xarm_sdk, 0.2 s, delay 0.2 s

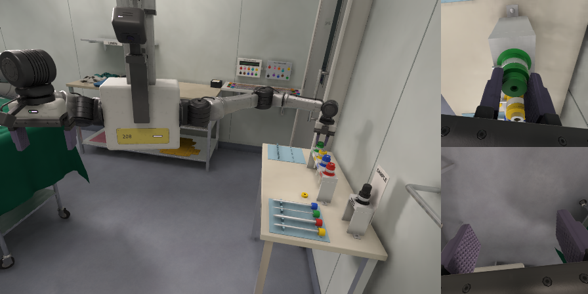R 485 -182 1184, 0 0 -100, 0 -100 0, 94. L 66 855 977, 0 0 -100, 58 82 0, 29. Base. Camera 1099 101 1464, -88 20 -43, 19 98 7
right.set_servo_cartesian([485.2, -181.7, 1184.1, 180.0, 0.0, -0.1])
right.set_gripper_position(850)
left.set_servo_cartesian([66.0, 855.4, 977.3, -179.8, 0.2, 144.8])
left.set_gripper_position(258)
base.move(0.0, 0.0, 0.0)

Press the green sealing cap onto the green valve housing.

left.set_servo_cartesian([66.1, 852.6, 966.2, -179.8, 0.1, 144.8])
left.set_gripper_position(1)
